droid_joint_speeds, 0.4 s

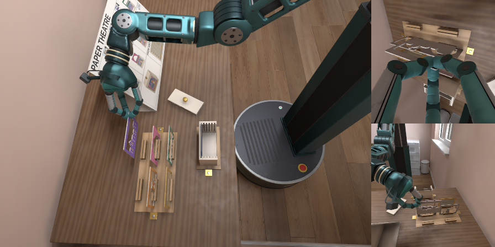R joints 10 44 56 64 -76 123, 660 67 199, 8 49 -87, -62 -66 -43, 0, tips 0 -6 151, 5 3 151, -8 5 151. Torso joints 727. Base. Camera 475 396 788, 3 -41 -91, -98 15 -10

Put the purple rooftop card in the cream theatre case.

[0.01, -0.25, 0.50, -0.05, -0.12, 0.22, 0.85, 0.000, 0.000, 0.000, 0.000, 0.000, 0.000, 0.000, 0.000, 0.000, 0.000, 0.000, 0.000, 0.000]
